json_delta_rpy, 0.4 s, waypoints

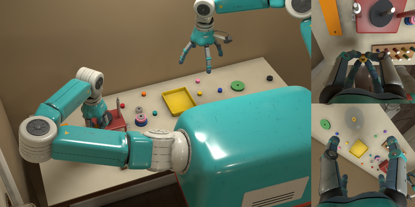R 419 12 306, 0 0 -100, 0 100 0, 126, tips 0 -73 123, 72 0 123, 0 72 123, -72 0 123. L 349 408 148, 0 0 -100, 75 -66 0, 15, tips 0 14 122, 15 0 123, 0 -14 123, -14 0 123. Base. Camera -634 479 1230, 68 -19 -71, -28 -96 0

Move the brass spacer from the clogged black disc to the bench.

{"right": {"position": {"x": 0.6, "y": -0.1, "z": -0.3}, "rotation": {"roll": 0.0, "pitch": -0.1, "yaw": 0.0}}, "left": {"position": {"x": -21.1, "y": 8.3, "z": -88.8}, "rotation": {"roll": -0.1, "pitch": 0.2, "yaw": 0.0}, "grip": 0.00, "thumb": {"thumb_x": 0.0, "thumb_y": -5.5, "thumb_z": -2.4}, "index": {"index_x": -9.6, "index_y": 0.0, "index_z": -4.3}, "middle": {"middle_x": 0.0, "middle_y": 9.2, "middle_z": -4.0}, "ring": {"ring_x": 9.6, "ring_y": 0.0, "ring_z": -4.4}}, "base": {"forward": 0.1, "left": 0.0, "turn_left": 0.0}}
